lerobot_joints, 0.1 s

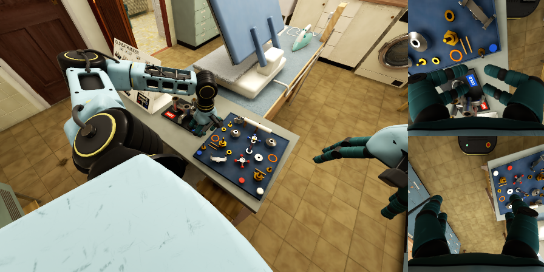R joints 107 21 -87 99 107 -96 -11, 411 -18 332, 0 0 -100, 0 100 0, 112, tips 19 -66 131, 19 66 131, -19 66 131, -19 -66 131. L joints 109 96 -126 125 78 -77 29, 340 387 119, 0 0 -100, -100 1 0, 22, tips 19 19 109, 19 -19 109, -19 -19 109, -19 19 109. Torso joints 764. Base. Head 54 53. Camera 97 62 635, 35 48 -80, 81 -59 0
{"right_j1.pos": 107.1, "right_j2.pos": 21.4, "right_j3.pos": -87.1, "right_j4.pos": 98.8, "right_j5.pos": 107.1, "right_j6.pos": -96.4, "right_j7.pos": -11.3, "right_grip.pos": 100, "right_thumb_x.pos": 18.6, "right_thumb_y.pos": -65.8, "right_thumb_z.pos": 131.2, "right_index_x.pos": 18.6, "right_index_y.pos": 65.7, "right_index_z.pos": 131.2, "right_middle_x.pos": -18.6, "right_middle_y.pos": 65.7, "right_middle_z.pos": 131.2, "right_ring_x.pos": -18.6, "right_ring_y.pos": -65.7, "right_ring_z.pos": 131.2, "left_j1.pos": 109.4, "left_j2.pos": 96.3, "left_j3.pos": -126.4, "left_j4.pos": 124.6, "left_j5.pos": 78.4, "left_j6.pos": -77.2, "left_j7.pos": 29.5, "left_grip.pos": 20, "left_thumb_x.pos": 18.6, "left_thumb_y.pos": 19.1, "left_thumb_z.pos": 109.3, "left_index_x.pos": 18.6, "left_index_y.pos": -19.1, "left_index_z.pos": 109.1, "left_middle_x.pos": -18.6, "left_middle_y.pos": -19.2, "left_middle_z.pos": 109.1, "left_ring_x.pos": -18.6, "left_ring_y.pos": 19.1, "left_ring_z.pos": 109.1, "t1.pos": 763.7, "forward.pos": 0.0, "left.pos": 0.0, "turn_left.pos": 0.0, "pan.pos": 54.0, "tilt.pos": 53.5}

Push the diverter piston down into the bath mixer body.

{"right_j1.pos": 107.1, "right_j2.pos": 21.4, "right_j3.pos": -87.1, "right_j4.pos": 98.8, "right_j5.pos": 107.2, "right_j6.pos": -96.4, "right_j7.pos": -11.3, "right_grip.pos": 100, "right_thumb_x.pos": 18.6, "right_thumb_y.pos": -65.8, "right_thumb_z.pos": 131.2, "right_index_x.pos": 18.6, "right_index_y.pos": 65.7, "right_index_z.pos": 131.2, "right_middle_x.pos": -18.6, "right_middle_y.pos": 65.7, "right_middle_z.pos": 131.2, "right_ring_x.pos": -18.6, "right_ring_y.pos": -65.7, "right_ring_z.pos": 131.2, "left_j1.pos": 106.1, "left_j2.pos": 95.4, "left_j3.pos": -128.8, "left_j4.pos": 123.1, "left_j5.pos": 75.9, "left_j6.pos": -71.9, "left_j7.pos": 19.4, "left_grip.pos": 20, "left_thumb_x.pos": 18.6, "left_thumb_y.pos": 19.1, "left_thumb_z.pos": 109.3, "left_index_x.pos": 18.6, "left_index_y.pos": -19.4, "left_index_z.pos": 109.3, "left_middle_x.pos": -18.6, "left_middle_y.pos": -19.4, "left_middle_z.pos": 109.3, "left_ring_x.pos": -18.6, "left_ring_y.pos": 19.4, "left_ring_z.pos": 109.3, "t1.pos": 763.7, "forward.pos": 0.0, "left.pos": 0.0, "turn_left.pos": 0.0, "pan.pos": 53.9, "tilt.pos": 53.5}
